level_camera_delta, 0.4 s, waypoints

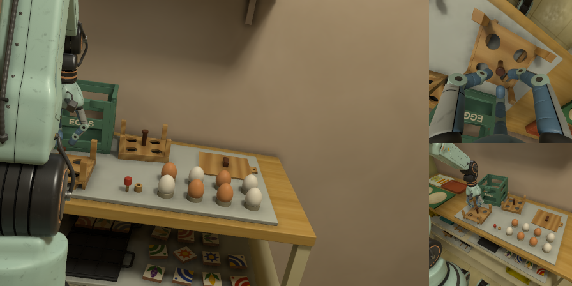R -320 383 880, 0 100 0, -100 0 -5, 31, tips 0 -25 146, 20 11 146, -20 11 146. Base. Camera 488, 6 35 94, 98 -18 0

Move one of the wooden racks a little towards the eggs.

R504520496500500500488t500508497i491495497m509495497 B500500500
